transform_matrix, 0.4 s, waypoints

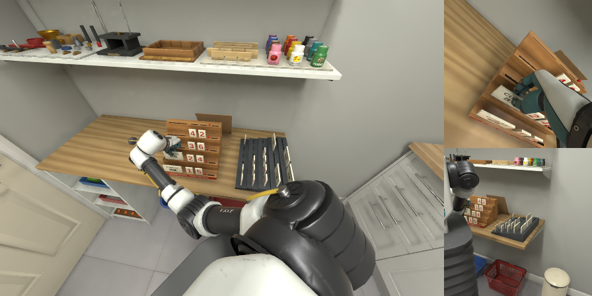R 591 -240 124, 3 -6 -100, 61 -79 7, 1, tips 15 39 125, 24 55 125, 6 55 126, -10 43 56, -22 41 51. Base. Head -45 46. Camera 50 -59 686, 49 -49 -72, -70 -71 0
matrix: 0.788 0.615 0.028 0.591 0.615 -0.786 -0.064 -0.240 -0.017 0.068 -0.998 0.124; gripper: 0.001; thumb: 0.015 0.039 0.125; index: 0.024 0.055 0.125; middle: 0.006 0.055 0.126; ring: -0.010 0.043 0.056; little: -0.022 0.041 0.051
base: 0.000 0.000 0.000
head: -0.781 0.798

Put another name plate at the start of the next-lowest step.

matrix: 0.788 0.615 0.027 0.591 0.615 -0.786 -0.063 -0.240 -0.017 0.066 -0.998 0.114; gripper: 0.000; thumb: 0.017 0.051 0.120; index: 0.023 0.049 0.124; middle: 0.006 0.049 0.123; little: -0.022 0.042 0.050
head: -0.779 0.798
